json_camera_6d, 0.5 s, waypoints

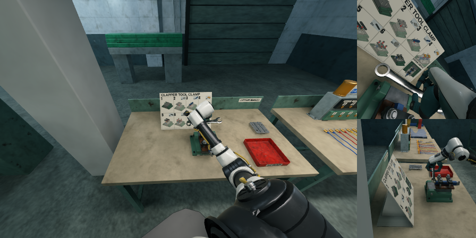R 175 25 801, 24 73 64, 10 -67 73, 6, tips 17 31 108, 18 60 108, 6 45 63, -10 42 57, -22 42 52. Base. Camera 1568, 0 -76 -65
{"arm": {"position": [0.175, 0.025, 0.801], "rotation": [-0.967, 0.110, 0.230, 0.098, -0.675, 0.732], "gripper": 0.006, "thumb": [0.017, 0.031, 0.108], "index": [0.018, 0.060, 0.108], "middle": [0.006, 0.045, 0.063], "ring": [-0.010, 0.042, 0.057], "little": [-0.022, 0.042, 0.052]}, "base": [0.000, 0.000, 0.000]}

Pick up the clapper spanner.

{"arm": {"position": [0.175, 0.025, 0.801], "rotation": [-0.967, 0.109, 0.229, 0.098, -0.674, 0.732], "gripper": 0.000, "thumb": [0.017, 0.034, 0.104], "index": [0.019, 0.055, 0.106], "middle": [0.006, 0.045, 0.063], "ring": [-0.010, 0.043, 0.056], "little": [-0.022, 0.042, 0.052]}, "base": [0.007, 0.060, -0.004]}
